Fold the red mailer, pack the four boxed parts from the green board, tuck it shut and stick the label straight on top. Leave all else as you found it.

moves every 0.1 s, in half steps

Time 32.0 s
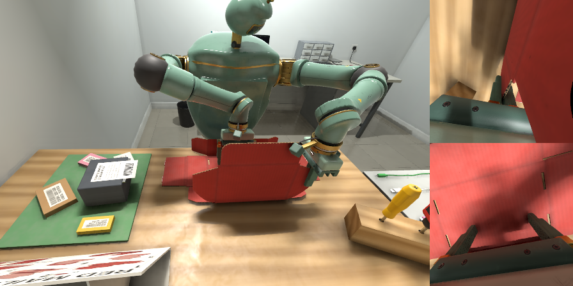C536 R525623387502597475401500490110e462539379 L571603349500600499490501599003e621542402

L497448524
L495452532
L494458542
L493466548
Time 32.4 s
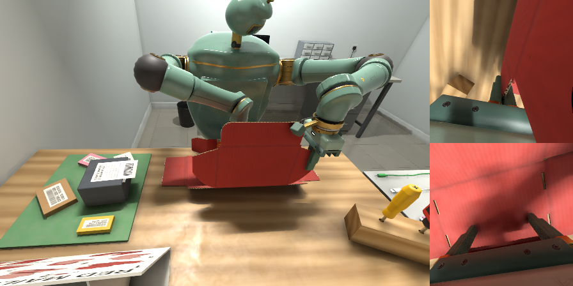C536 R525623387502597475401500490110e462539379 L571592356500600498489502599003e624535406

L493478554
L491488560
L491500562
L491512562512502501500
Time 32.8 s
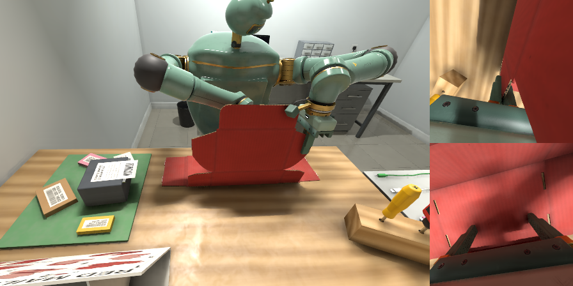C536 R525623387502597475401500490110e462539379 L570588368501600496489504599003e629531411

L491530560520502504500
L492548552528502504500e500514494
L493560538528500504500
L495560524522498502500
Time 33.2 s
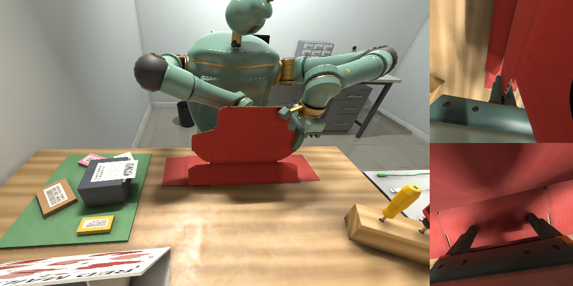C536 R525622387502597475401500490110e462539379 L569594379499599512491488599003e630532411

L497554512516498502500
L498554508514500502500
L498552508510500501500
L498546508508500500500
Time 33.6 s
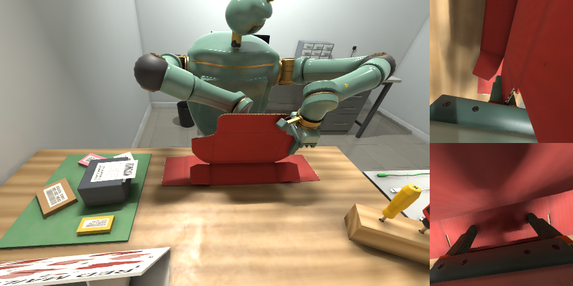C536 R525622387502597475401500490110e462539379 L568600381497598520490480597002e629536409

L500538506
hold
hold
hold
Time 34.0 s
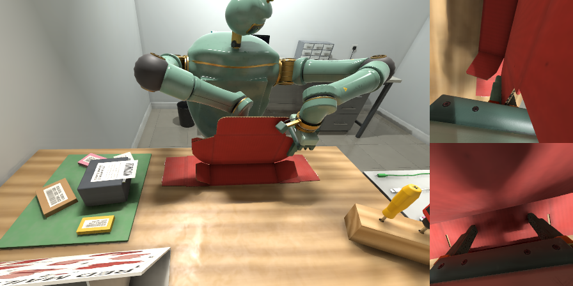C536 R525622387502597475401500490110e462539379 L568602381496598522490478597003e630538409

hold
hold
hold
hold
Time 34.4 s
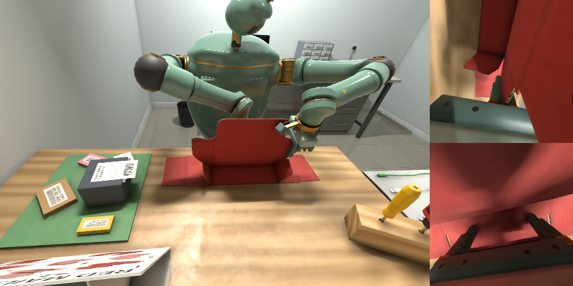C536 R525622387502597475401500490110e462539379 L568603382496597522491478597003e630538409

hold
L500518500
L500524500
hold
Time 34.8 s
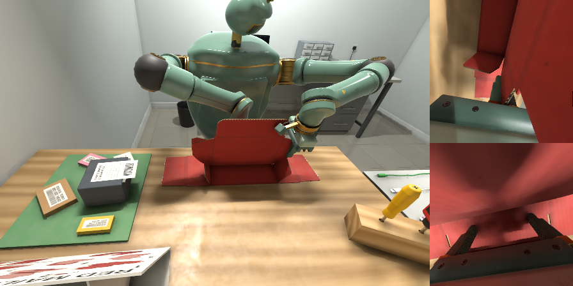C536 R525622387502597475401500490110e462539379 L568604382496597522491478597003e630539409

hold
hold
hold
L502526501
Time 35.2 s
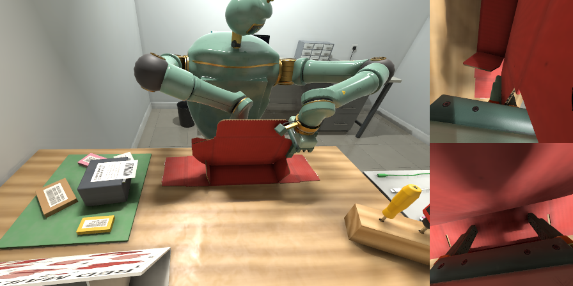C536 R525622387502597475401500490110e462539379 L568604382496597522491478597003e630539408

L501532502
hold
L501530502
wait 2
L501532502
L501534502
L501534502
hold
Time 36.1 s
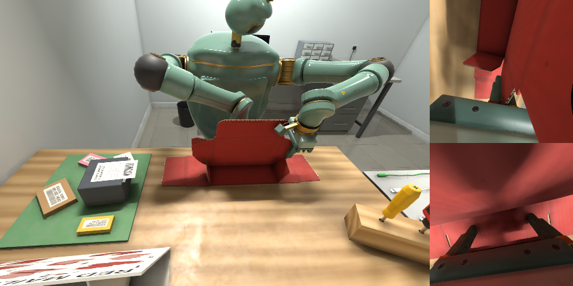C536 R525622387502597475401500490110e462539379 L568605382496598522491478597003e630539409

hold
L503504497497500495500
L503474488491498493510
L505452474481498493505
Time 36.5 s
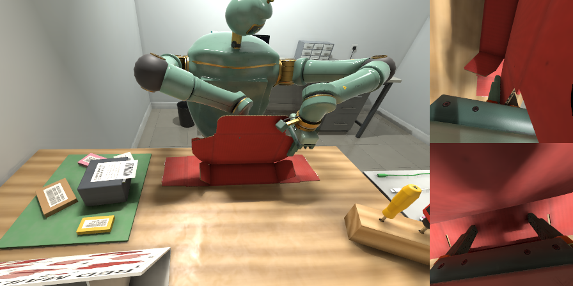C536 R525623387502597475401500490110e462539379 L568600381497598517490483598011e630537409

L505442460475500493505
L507448448477500493500
L507460440481500495525
L511476445
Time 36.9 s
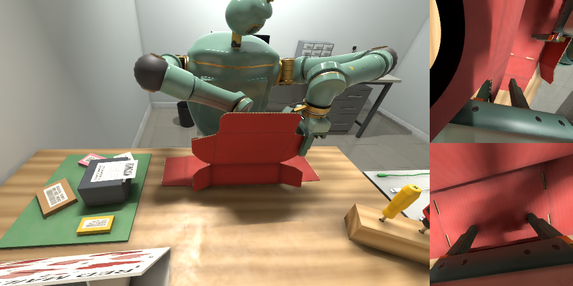C536 R525622387502597475401500490110e462539379 L569590370500600501490499599034e629531411

L516486457496500499526
L532494469
L547498480
L561500484
